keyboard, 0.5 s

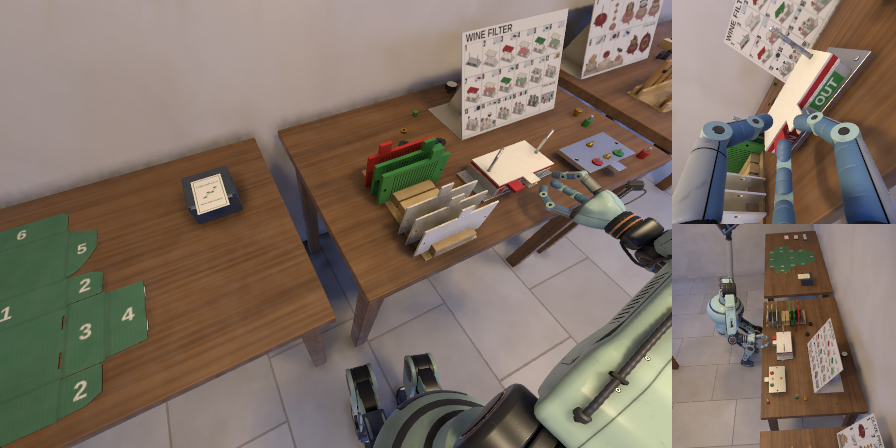R 552 527 478, -41 18 89, 7 98 -16, 27, tips 0 -23 146, 18 11 146, -19 11 146. Base. Head -10 56. Camera 611, 0 83 56, 100 0 0

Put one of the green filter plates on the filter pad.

> a72 r92 w19 k24 q1 l5 z2
